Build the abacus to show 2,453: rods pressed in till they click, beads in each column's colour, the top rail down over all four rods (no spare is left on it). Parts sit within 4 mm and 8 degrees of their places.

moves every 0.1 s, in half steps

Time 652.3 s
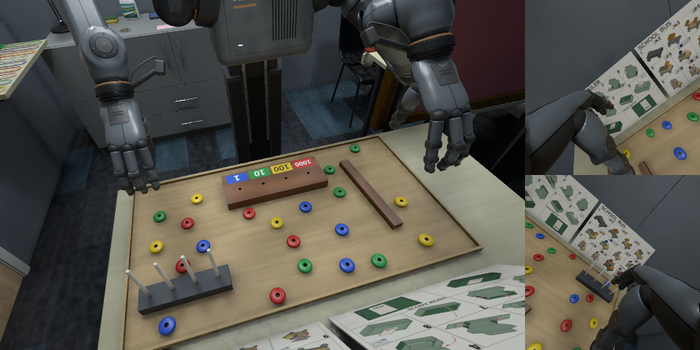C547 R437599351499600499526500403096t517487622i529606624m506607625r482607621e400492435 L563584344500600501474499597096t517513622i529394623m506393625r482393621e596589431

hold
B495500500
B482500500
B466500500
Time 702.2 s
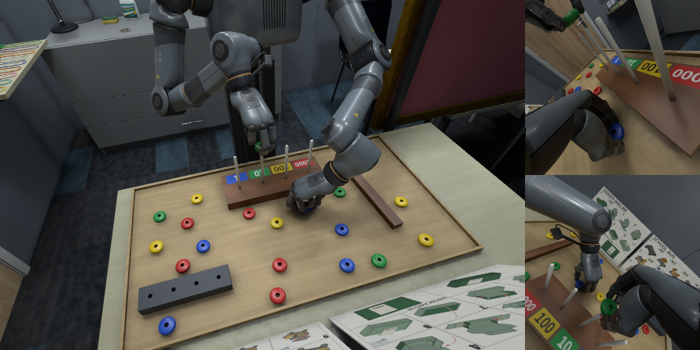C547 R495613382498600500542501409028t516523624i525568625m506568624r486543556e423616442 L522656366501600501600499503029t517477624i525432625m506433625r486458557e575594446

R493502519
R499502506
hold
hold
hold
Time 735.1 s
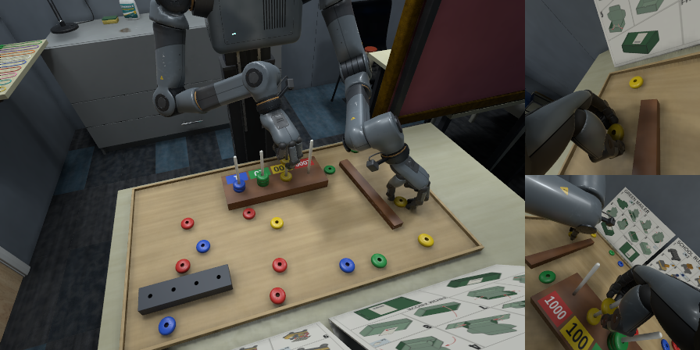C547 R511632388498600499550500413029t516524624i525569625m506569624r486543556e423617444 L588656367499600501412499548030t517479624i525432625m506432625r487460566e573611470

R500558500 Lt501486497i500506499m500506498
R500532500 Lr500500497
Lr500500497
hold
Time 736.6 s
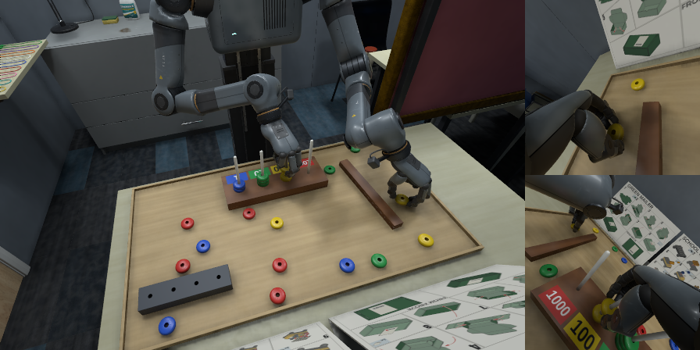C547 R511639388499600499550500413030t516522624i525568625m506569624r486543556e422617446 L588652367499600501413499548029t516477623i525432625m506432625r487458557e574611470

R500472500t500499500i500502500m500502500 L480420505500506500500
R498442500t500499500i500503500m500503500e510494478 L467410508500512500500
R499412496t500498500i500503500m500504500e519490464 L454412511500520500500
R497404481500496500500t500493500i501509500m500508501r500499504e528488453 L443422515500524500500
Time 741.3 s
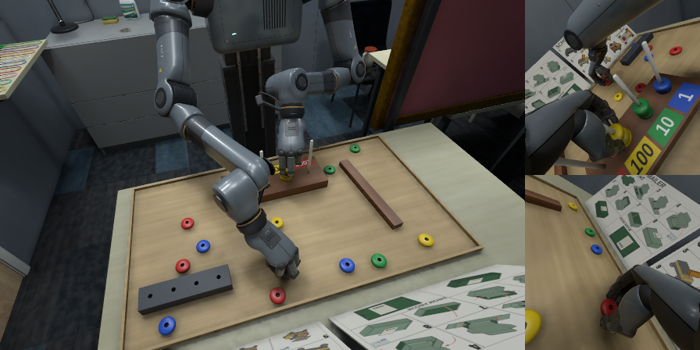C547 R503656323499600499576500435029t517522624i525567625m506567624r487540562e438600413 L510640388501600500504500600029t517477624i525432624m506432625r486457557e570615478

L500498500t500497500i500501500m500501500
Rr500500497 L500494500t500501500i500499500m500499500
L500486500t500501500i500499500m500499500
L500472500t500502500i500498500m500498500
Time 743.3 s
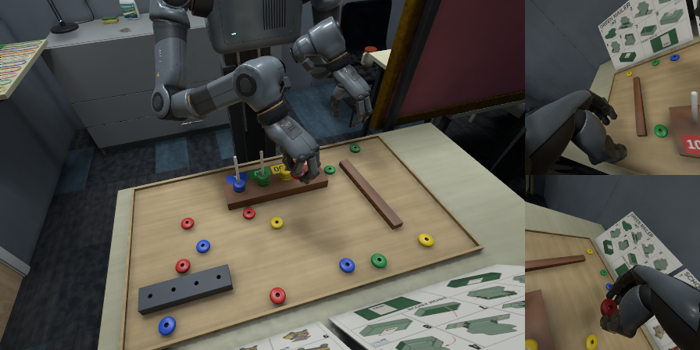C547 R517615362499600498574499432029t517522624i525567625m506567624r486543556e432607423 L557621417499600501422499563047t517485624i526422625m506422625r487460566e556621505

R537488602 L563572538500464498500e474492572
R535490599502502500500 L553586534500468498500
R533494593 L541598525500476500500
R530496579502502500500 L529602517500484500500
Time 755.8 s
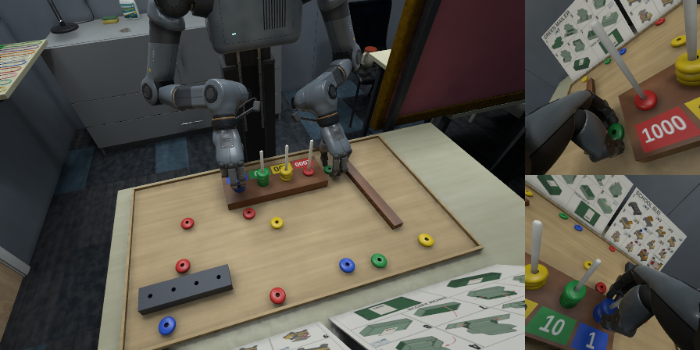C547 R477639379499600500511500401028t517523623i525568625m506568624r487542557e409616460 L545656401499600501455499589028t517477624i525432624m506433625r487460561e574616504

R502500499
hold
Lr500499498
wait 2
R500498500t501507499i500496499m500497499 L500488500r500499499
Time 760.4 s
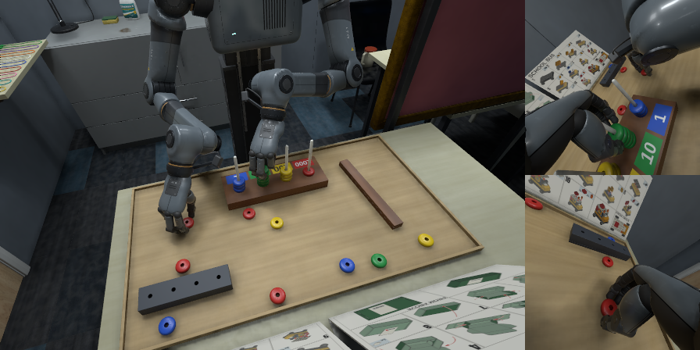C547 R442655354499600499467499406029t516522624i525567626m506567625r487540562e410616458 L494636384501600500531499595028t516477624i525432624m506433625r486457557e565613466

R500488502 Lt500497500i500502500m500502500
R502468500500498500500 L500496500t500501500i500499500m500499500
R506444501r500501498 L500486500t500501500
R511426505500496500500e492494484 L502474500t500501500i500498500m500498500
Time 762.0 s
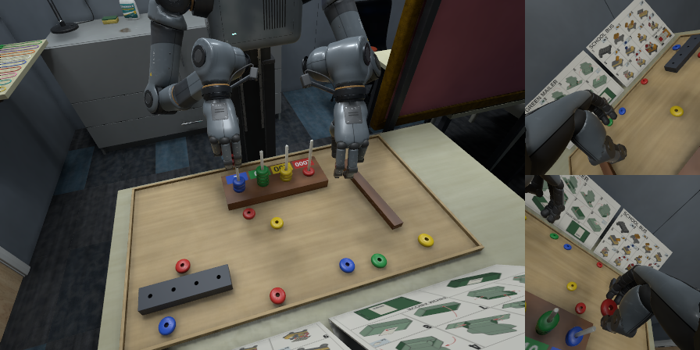C547 R478613370498600499514499401029t516522624i525567626m506567625r487542557e417615442 L538614363500600501497499600047t517485624i526422624m506421625r487459567e576605459

R576492535500470498500 L602516453500478500500
R576494533500470500500e520496478 L602520455500478500500
R576496533500472500500 L600526455498476500500
R576500533500472498500 L598532454498478500500
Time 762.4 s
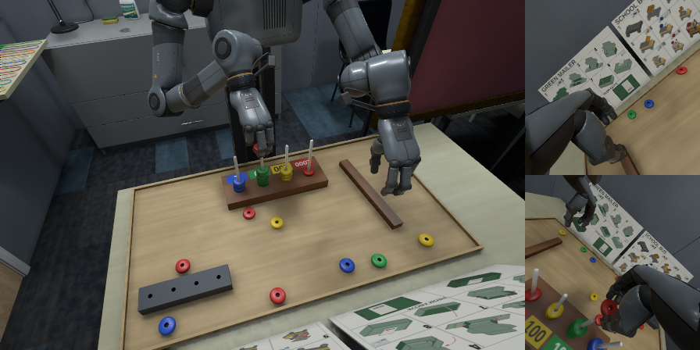C547 R496611379498600498537499407029t516522624i525567626m506567625r487542557e423614438 L563618352500600502477498597047t517485624i526422624m506421625r487459567e579601457

R574500535500470498500 L595542456498478500500
R574500535500470500500 L593552457498478500500
R574500535500472500500 L586566461498480500500
R574502533500472498500 L575580465498484500500
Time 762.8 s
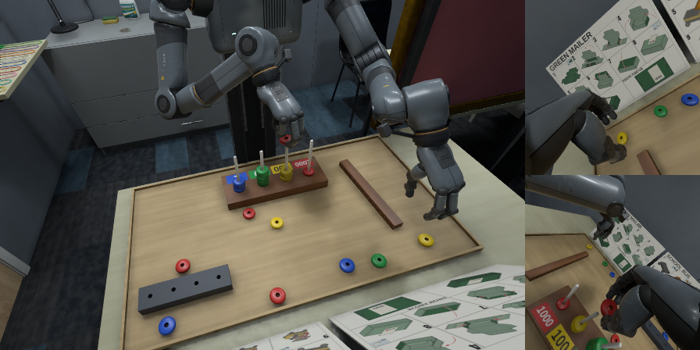C547 R513612387499600498557499418029t516522624i525567626m506567625r487542557e430614434 L584630342499600501462498592047t517485624i526422624m506421625r487459567e580598453

R571502530500474498500 L556592473500488498500
R563504528500476500500 L538596480499490498500
R542504521500482500500 L519578490
R526504513500490498500 L505552497
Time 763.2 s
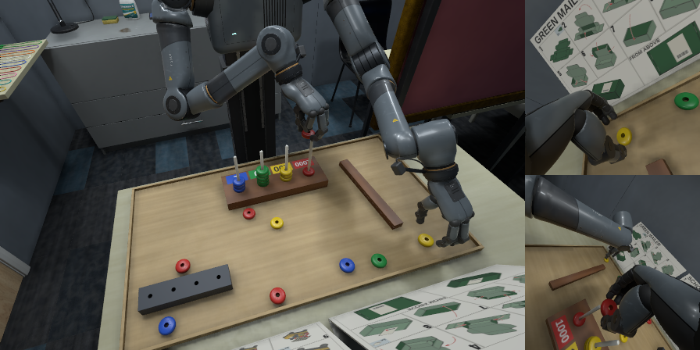C547 R526612392499600498571499429029t516522624i525567626m506567625r487542557e436613431 L593649338499600501455499589047t517485624i526422624m506421625r487459567e576597450

R511504507 L498526500
Rt503514497m500495498r500501500 L498508500500500500500
L498500500
hold
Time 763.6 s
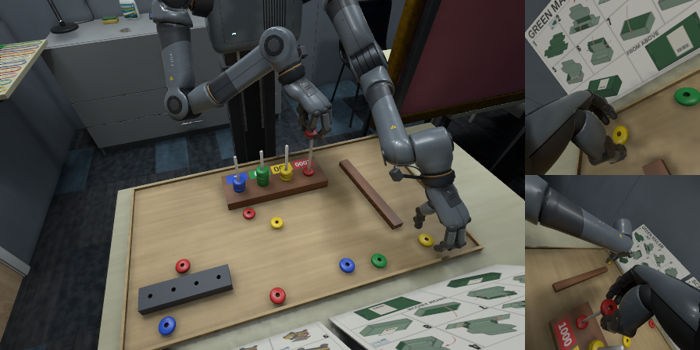C547 R528613393499600498572499430029t516522624i525567626m506567624r486542557e437613431 L593652338499600501455499589047t517485624i526422624m506421625r487459567e575597449

hold
hold
R502508499 L500510500t500495500i500505500m500505500
R505516495 L498520500500500498500
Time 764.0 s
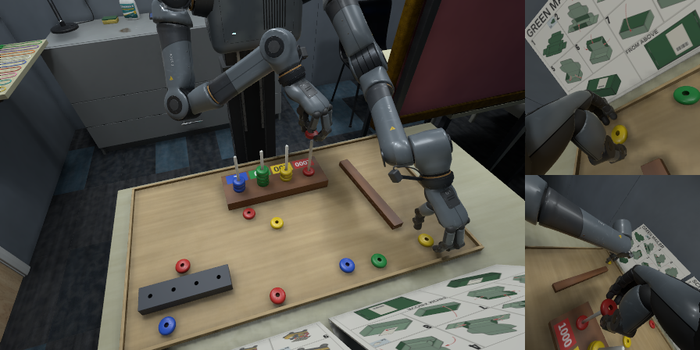C547 R528614393500600498572499430029t516522624i525567626m506567624r486543557e437613431 L593654338500600501455499589043t517484624i526424625m506424625r487459567e575597449

R503522497 L498522500t500495500m500505500
R500528500 L500516498t500495500i500505500m500505500
R500538500 L500508500t500496500m500505500
R500548500 Lt500495500i500504500m500505500
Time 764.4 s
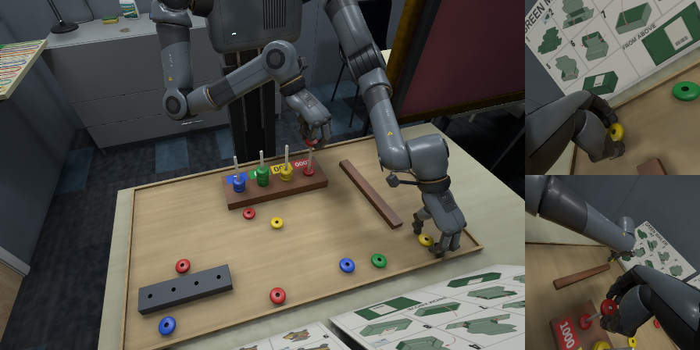C547 R529621392499600498572499430029t516522624i525567626m506567624r486543557e435614433 L593656337500600501455499589033t516479624i526429624m506430625r487459567e574597448

R500566500 Lt500495500i500504500m500505500
R500582500 Lt500499500i500504500m500505500
R500576500 Lt500498500i500499500m500501500
R500558500 Lt501493499i500501500m500502499
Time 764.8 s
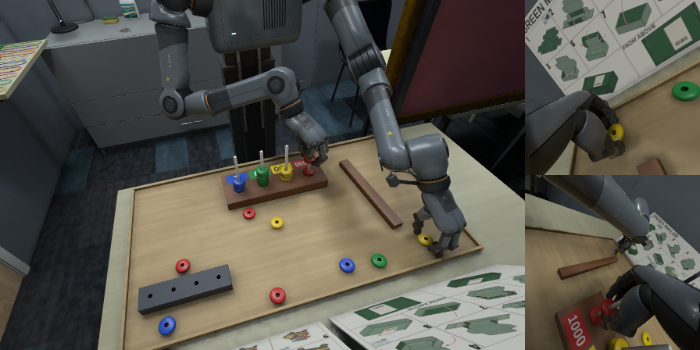C547 R528637392499600498572499430029t516522624i525567626m506567624r486543557e431616438 L593656337500600501455499589031t516479624i526431625m506432625r487459567e574597448

R500530500 Lt501488497i500503499m500503498r500500497
R500510500 Lt502485497i500506499m500506498
Lr500500497
Lm500507498r500500497
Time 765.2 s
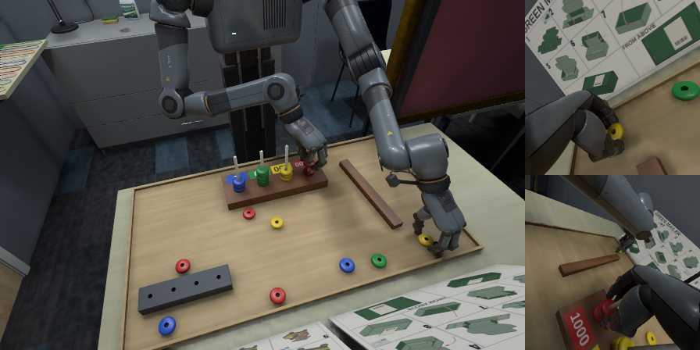C547 R528640392500600498572499430029t516522624i525567626m506567624r486543557e430616439 L593656337500600501455499589029t517477624i526431625m506432625r487459563e574597448

Lr500500497
hold
Rt501510498i499493498m500497499 L500500500r500500497
R500498500t500504500i500497500m500499500 L500484500
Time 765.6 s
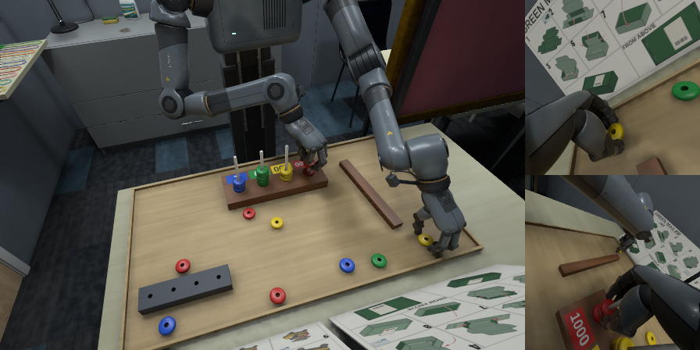C547 R528640392500600498572499430029t516521624i525567626m506567624r486543557e430616439 L593656338500600501455499589029t517477624i526431625m506432625r487459560e574597448

R500494500t500499500i500501500m500501500 L498462501
R500486500t500499500i500502500 L488430507500504500500i500506499r500499498e525500516
R498472500t500499500i500502500m500502500 L475408517500506500500e530500522
R491444496500502500500t500498500i500502500m500503500 L456402526500510500500e524506527
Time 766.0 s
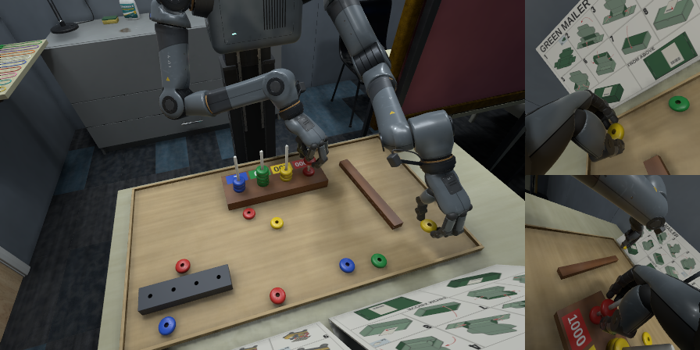C547 R528635392499600498571499430033t516519624i526569626m506569625r486543557e430616438 L589640340500600501458499591029t517477624i526431625m506432625r487458558e578598452

R480420491500506500500t501495500i501506500m500506500r500499502e506490475 L440406535500514500500t501487497r500499499
R459412482500514500500t501491500i501513499m500511500r500499505e500490475 L428418542500518500500
R437416472502522500500t501493500m500510500r500499505e494490484 L420432548502520500500
R422432466501526502500t500497500i501507499r500499505 L415446553502522500500
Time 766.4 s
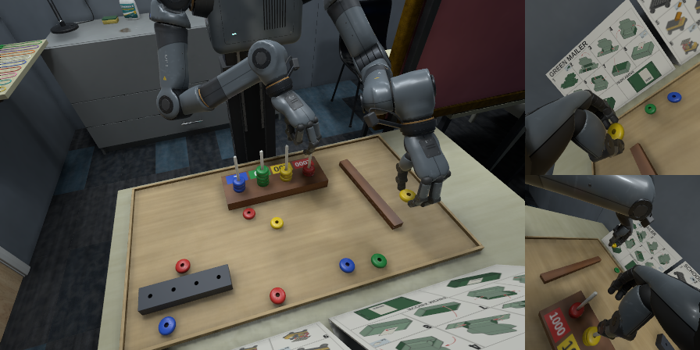C547 R518617387500600498562499422052t517512624i527581625m506580625r487541561e430614434 L574624350501600500471500596029t517477624i526431625m506432625r486458557e581601458

R415452462501528502500r500499505 L408456556502522500500
R411470460502532500500r500499505 L406466557502522500500
R407480459500532500500 L406472557500524500500
R405490458500532502500 L406478557500524500500
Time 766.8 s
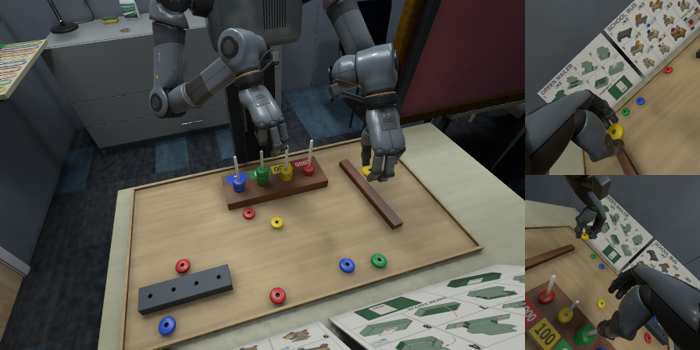C547 R498610379500600499542499409052t517512624i527581625m506581625r487540566e424614436 L554616362501600500487500599029t517477624i526431625m506432625r486458557e580605463

R405496458501532502500 L403482559502524500500
R407500459501532502500 L401486558502524500500
R407502459500532502500 L401490558502524500500
R408502457500532502500 L403494559502524500500
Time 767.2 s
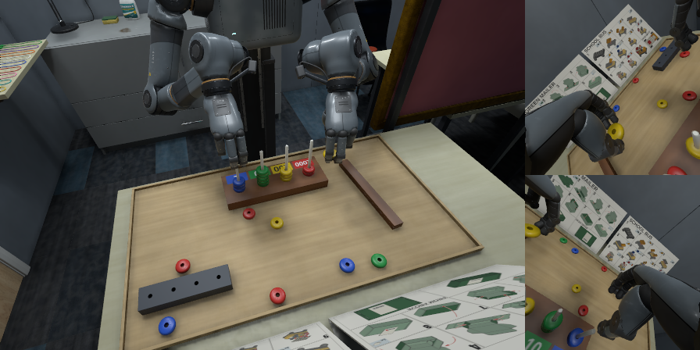C547 R477610370499600500519500402052t517512624i527581625m506581625r487540567e417614440 L533614375501600500505500600029t517477624i526431625m506432625r486458557e576608466

R408500457500532502500 L404496557502524500500
R411502460501532502500 L408498556502522500500
R418504463502530500500 L417500552500520500500
R439506473500522500500 L439500539500516500500e490504500
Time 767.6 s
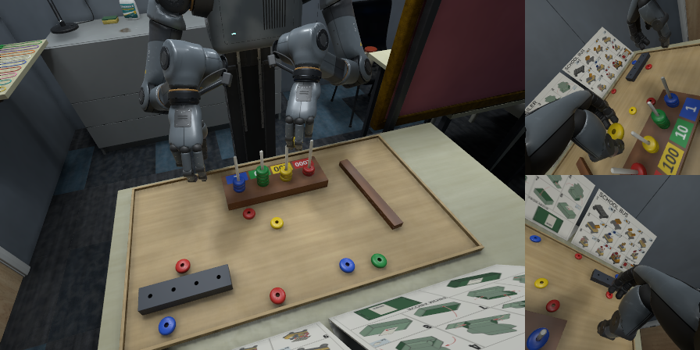C547 R459611361499600502496502400052t517512624i527581625m506581625r487540567e413613442 L514613387502600500521500598029t517477624i526431625m506432625r486458557e572611467

R463506485500512502500 L461500523502510500500e497500497
R483504492500506502500 L483500510e497500497
R497502497
L500500500500500502500
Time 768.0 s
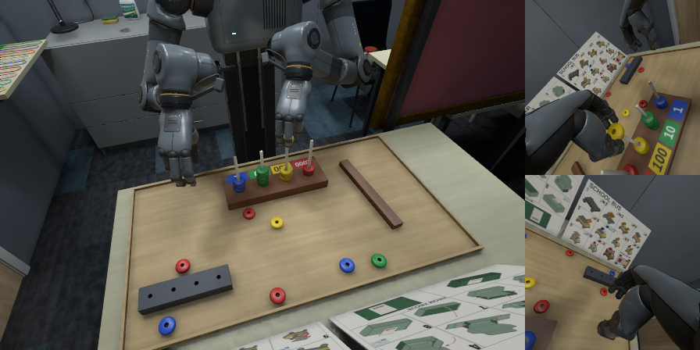C547 R455611360498600502492502400052t517512624i527581625m506581625r487540567e412613443 L510613389502600500524499597029t517477624i526431625m506432625r486458557e571611467

hold
Lt500488498r500499499
hold
L502508499
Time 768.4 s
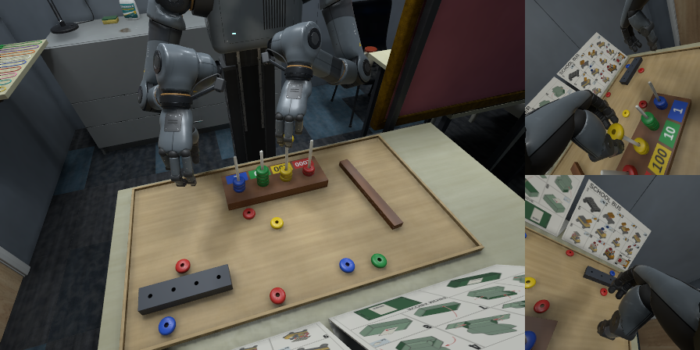C547 R455611360498600502493501400052t517512624i527581625m506581625r487540567e412613443 L510613389501600500524500597029t516477624i525431625m506432625r486457556e571611467

L502516499
L500522500
L500528500
L500538500
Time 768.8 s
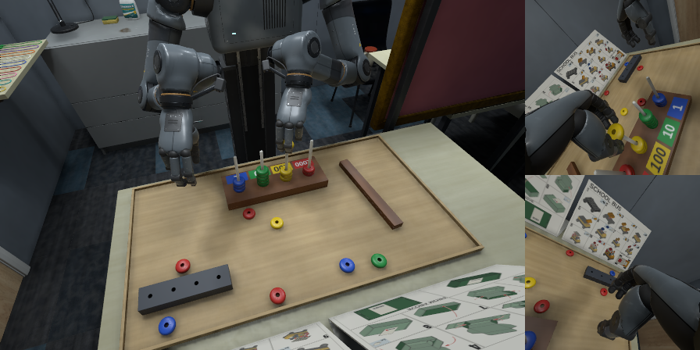C547 R455611360498600502493501400052t517512624i527581625m506581625r487540567e412613443 L510619388501600500524500597029t516477624i525431625m506432625r486457556e572612470

L500548500
L500564500
L502578500
L502574500
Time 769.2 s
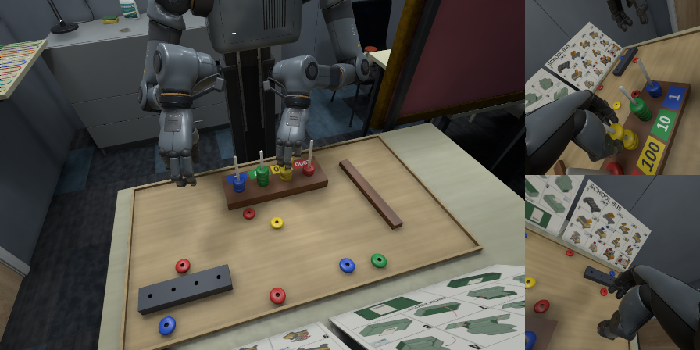C547 R455611360498600502493501400052t517512624i527581625m506581625r487540567e412613443 L511634388501600500524499597029t516477624i525431625m506432625r486457556e573614476

L500556500t502487497
L500530500
hold
L500500500
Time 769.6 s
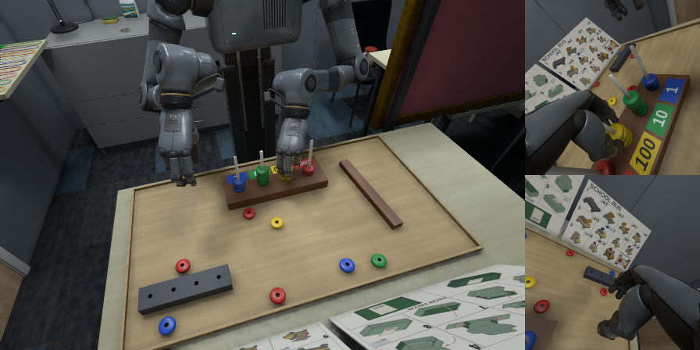C547 R455611360498600502493501400052t517512624i527581625m506581625r487540567e412613443 L510639388501600500524500597029t516477624i525431625m506432625r486457556e573614479

hold
R502500500t500502500i500497500m500498500 Lt501491498i500504498m500505498
R512500503500494500500t500503500i500498500 L500498500t500497500i500502500m500502500
R526500504498486500500t500502500 L500494500t500501500i500499500m500499500
R548498508498476500500t500503500i500498500m500498500 L500474500t500501500m500498500
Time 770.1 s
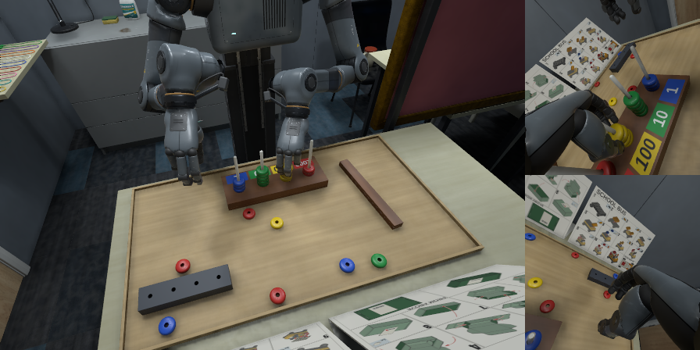C547 R459612360498600501500501400049t517514624i527580625m506579625r487540567e412613443 L510638388501600500523500597031t516478624i526430625m506431625r486457556e573614479

R567498512500466500500t500500499i500499500m500499500e504496483 L500452498t500501500i500498500m500498500
R579500513500460500500m500501500 L502432499t500502500i500497500m500498500
R581502514500460500500t500499500m500501500 L505416497t500505500i501494500m500494500r500501502
R583502514500458498500 L506394493t501509500i501490500m500489500r500502505
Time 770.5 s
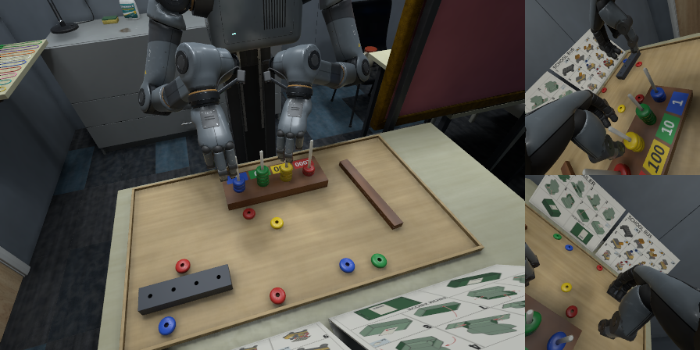C547 R476612363498600500529501404048t517514623i526579625m506579625r487540567e414612438 L511622388501600500523500597039t516482624i526426625m506427625r486457557e572613473

R581502514499458498500 L509378488500498498500r500503506e491474428
R581502514499458498500 L515370483r500502507e487464419
R582502512500458500500 L520370478502496500500r500501505e483458418
R582504512500458500500 L526374471502494500500r500500504
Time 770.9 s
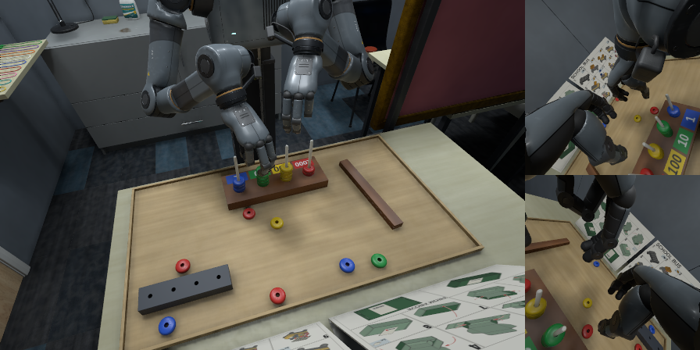C547 R492612366498600499555501416048t517514624i526579625m506579625r487540567e419611433 L514597384501600500522500598052t517488624i527419625m506419625r487460564e570606457

R583506514499458498500 L532378463500494500500
R583508514499458498500 L540386454500494500500e525418424
R581508514500460498500 L546392447500492500500t500499500r500500501e564390433
R581510514500460498500 L557400438500490500500e578376451
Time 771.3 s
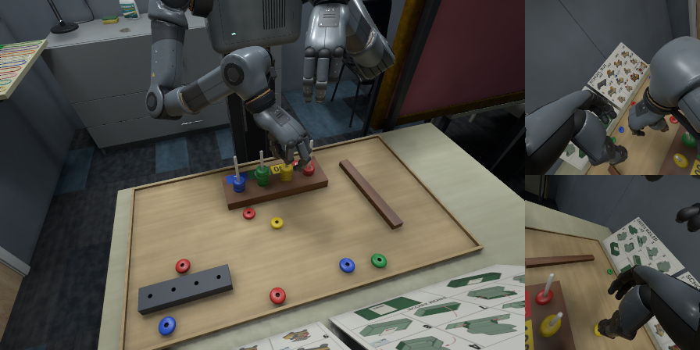C547 R512614369499600499580500441048t517514624i526579625m506579625r487540567e426609426 L524569373502600501516499599052t517488624i527419625m506419625r487460566e574588440

R583510514499458498500 L564410431500490502500e575374471
R581512514498458500500 L570424425498488501500e561386486
R579516513500460500500 L574438417498486501500e532410487
R579520513500460498500 L580454411500486502500
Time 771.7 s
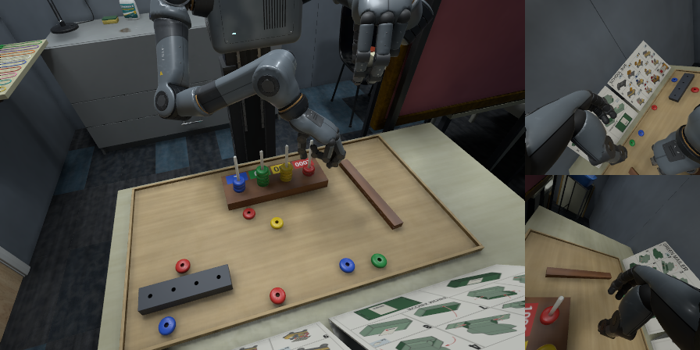C547 R530617372499600498595501469048t517514624i526579625m506579625r487540567e435605419 L539553356501600501507499600052t517487624i527419625m506419625r487460567e586563435

R582522512499458498500 L583468407498486500500
R582524512499460498500 L580482409498486500500
R579528513500460498500 L574492417498488500500
R579534515500460500500e551460469 L559498436498490500500
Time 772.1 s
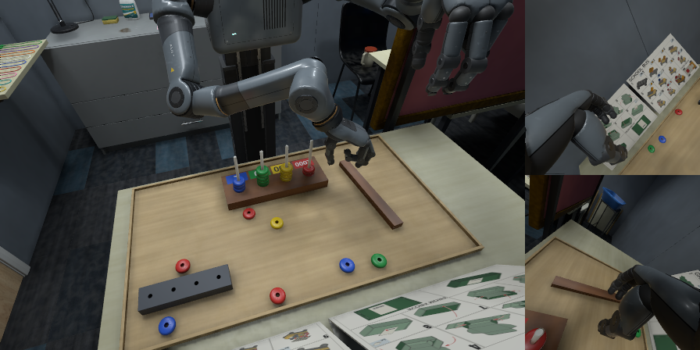C547 R548623375500600498600500500048t517514624i526579625m506579625r487540567e447599414 L556549338500600502497498600052t517487624i527419625m506419625r487460567e584553431

R577542515498462500500e546448462 L540502456498492500500
R573552512499462498500e550442465 L520506478499496498500
R567562510500466498500e563450480 L506504493
R556576508500472498500e571470503
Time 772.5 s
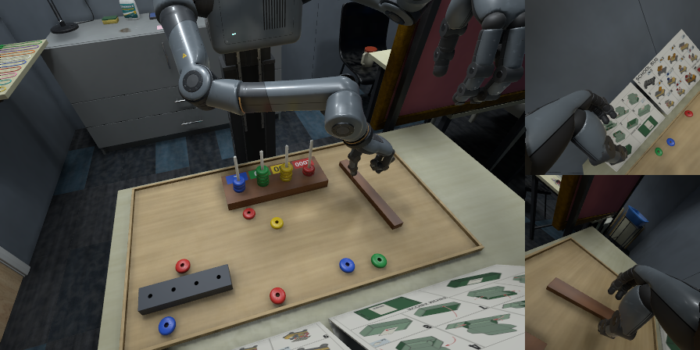C547 R564636377501600498596500527048t517514624i526579625m506579625r487540567e459588407 L560549333501600501495499600052t517487624i527419625m506419625r487460567e582550429

R544584507499478498500
R526570504499488498500
R510550502
R500526500500498500500
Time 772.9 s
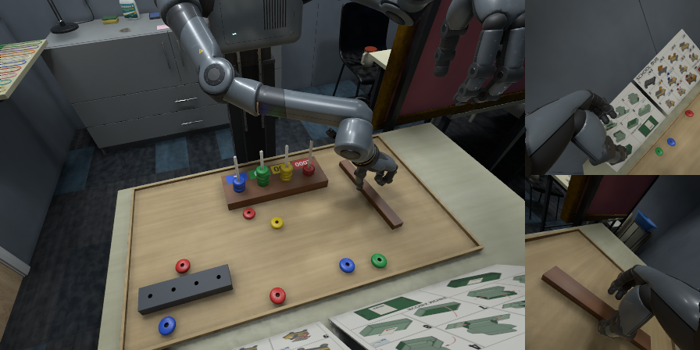C547 R569650378501600498594499535048t517514624i526579625m506579625r487540567e471586411 L560549333501600501495499600052t517487624i527419625m506419625r487460567e582550429

hold
hold
hold
R502510499t500503500i500497500m500497500 L500500500
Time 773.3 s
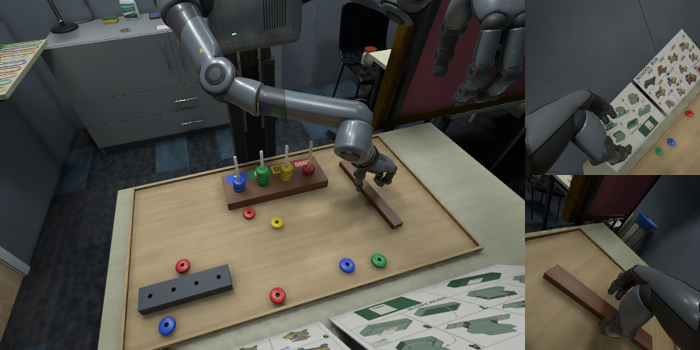C547 R569650377501600498594500535048t517514624i526579625m506579625r487540567e472586412 L560549333501600501495499600052t517487624i527419625m506419625r487460567e582550429

R505520495501500502500t500506500i500495500m500495500e526484504
R505524497m500495500e526480504
R502522500t500505500i500495500m500495500e516490504
R498514501t500505500i500495500m500495500e506500499
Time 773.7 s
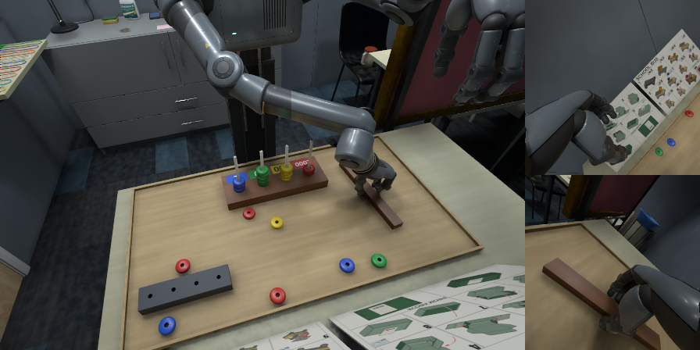C547 R569655377500600498594500535037t517520624i526574625m506574625r487540567e476583413 L560549333501600501495499600052t517487624i527419625m506419625r487460567e582550429

Rt500505500i500495500m500495500
Rt500505500i500495500m500495500
Rt500505500i500495500m500495500
Rt500505500i499495500m500495500
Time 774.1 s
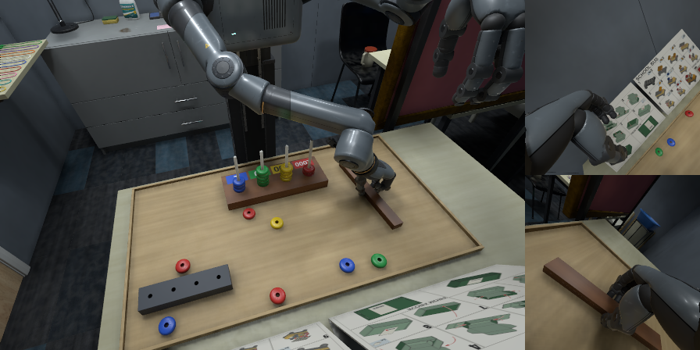C547 R569655377500600498594500535026t517525624i525568625m506568625r487540567e476583413 L560549333501600501495499600052t517487624i527419625m506419625r487460567e582550429

R500500500t500501500i500499500m500499500
R500500500t500506498i500497499m500498499r500500499
Rt501512497i500495498m500496498r500500497
Rt501516496i499493498m500494498
R500496500t501514496r500500497
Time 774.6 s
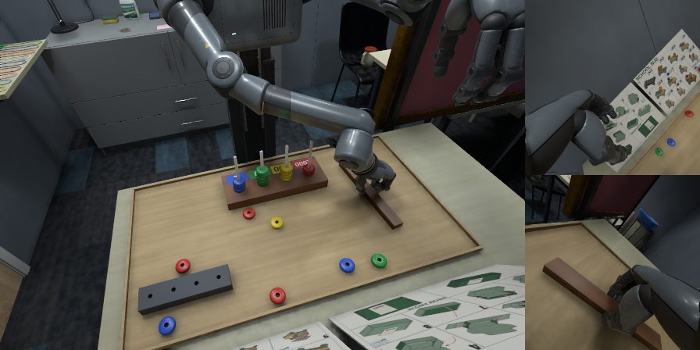C547 R569655377500600498594500535024t517527624i525567625m506567624r487540564e476583413 L560549333501600501495499600052t517487624i527419625m506419625r487460567e582550429

R500480500502502500500t502515496i499492498m500493497r500500497e487492486
R498458500t502514496r500500497e471484474
R487428501500508500500r500500497e444490461
R479404503500514500500e426492459
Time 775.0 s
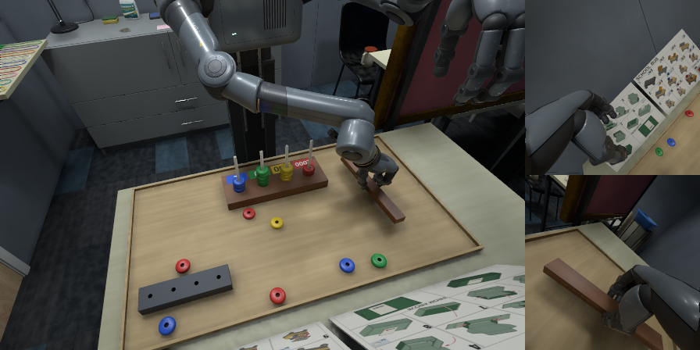C547 R569646377500600499595500532023t517527623i525567625m506567624r487540561e469581407 L560549333501600501495499600052t517487624i527419625m506419625r487460567e582550429

R464402505500524500500m500493498r500500497e417492461
R455408507500532500500
R446424509502538500500
R444436509502540500500r500501498
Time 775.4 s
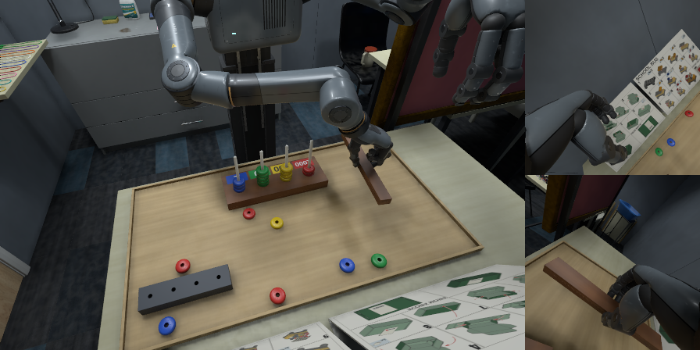C547 R559627378500600498600500510023t517527623i525567625m506567624r487540558e450580400 L560549333501600501495499600052t517487624i527419625m506419625r487460567e582550429

R440448508502542500500
R438456507502546500500
R436466509501546502500r500502499
R436472509501546502500
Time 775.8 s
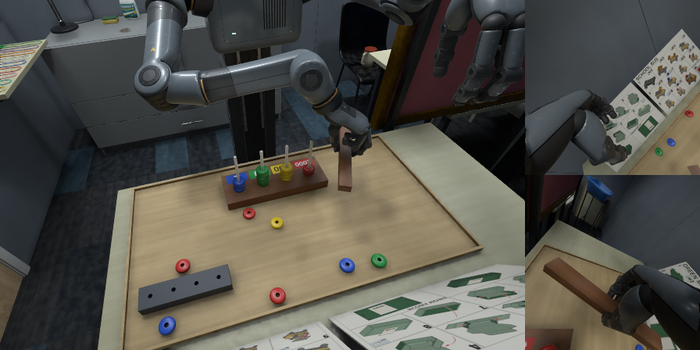C547 R545617380499600499597500476023t517527623i525567625m506567624r487542557e435583401 L560549333501600501495499600052t517487624i527419625m506419625r487460567e582550429

R436478509500548502500
R436482509500548500500
R436486509502548500500
R434488508501548502500
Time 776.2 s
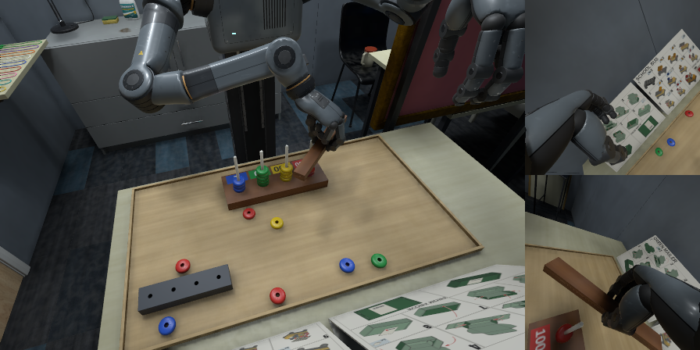C547 R531612382499600499582500443023t517527623i525567625m506567624r486543556e423586405 L560549333501600501495499600052t517487624i527419625m506419625r487460567e582550429

R435490507501548502500
R435494507501548502500
R434496508501548502500
R436498509501548502500
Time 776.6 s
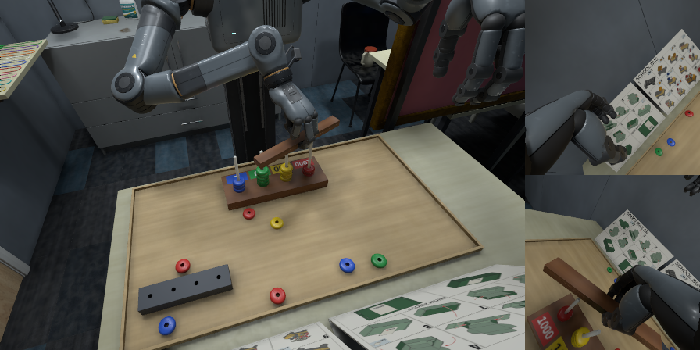C547 R516611383499600500556501417023t517527623i525567625m506567624r486543556e416589410 L560549333501600501495499600052t517487624i527419625m506419625r487460567e582550429

R436502507501546502500
R441506506500542502500
R458510504500530502500
R476514504501518502500
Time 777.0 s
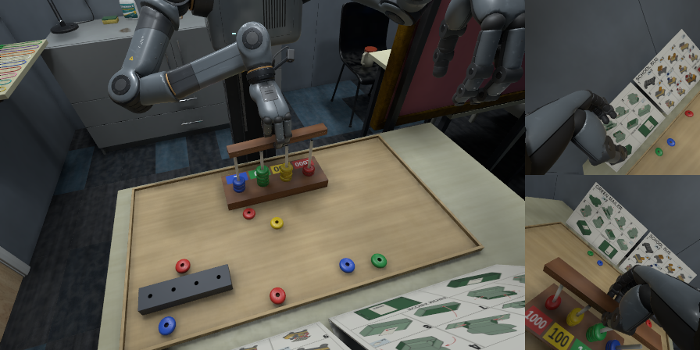C547 R504611385499600500529500404023t517527623i525567625m506567624r486543556e411592414 L559549333501600501495499600052t517487624i527419625m506419625r487460567e582550429

R489510501501508502500
hold
R500502500
hold
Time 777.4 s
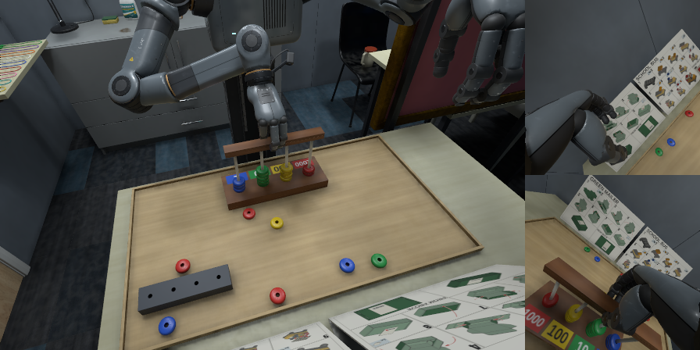C547 R503613385498600500526501403023t517527623i525567625m506567624r486543556e411593415 L560549333501600501495499600052t517487624i527419625m506419625r487460567e582550429

hold
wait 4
R500502502
R499506504496500499500e494496499
R499510504494500499500
